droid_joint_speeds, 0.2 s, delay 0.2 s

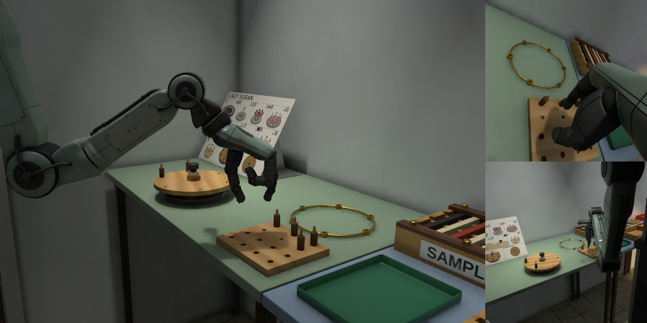R joints 36 8 117 0 -84 1, 523 -295 105, 5 -3 -100, 80 -60 6, 22, tips 19 27 149, 20 85 150, 8 52 89, -13 48 79. Torso joints 610. Base. Camera -20 -947 380, 60 77 -23, 79 -62 1

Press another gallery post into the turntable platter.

[0.25, 0.35, -0.59, 0.05, 0.23, -0.07, 0.81, 0.000, 0.000, 0.000, 0.000, 0.000, 0.000, 0.000, 0.000, 0.000, 0.000, 0.000, 0.000, 0.000, 0.000, 0.000, 0.00]
